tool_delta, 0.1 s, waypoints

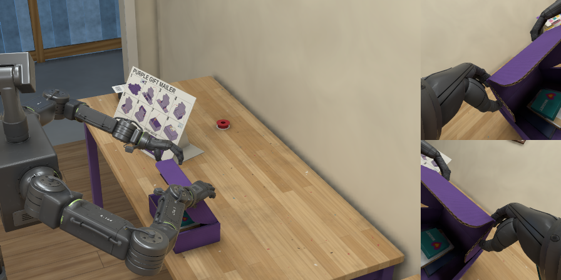R -33 1153 1625, 14 87 48, 61 -45 65, 40, tips 12 13 104, 18 65 106, 3 65 105, -10 66 102, -23 67 92. L -129 1153 1828, 45 87 -21, -89 45 -5, 41, tips 12 -12 104, 18 -66 106, 3 -66 105, -10 -66 102, -23 -68 92. Base. Camera 2118, 0 50 87, 100 0 0

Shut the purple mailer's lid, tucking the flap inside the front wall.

R514482509497500499501t500500500i500500500m500499500r500499500l500499500 L514519509511498502500t501500500i501500500m500500500r500499500l500499500 B500500500
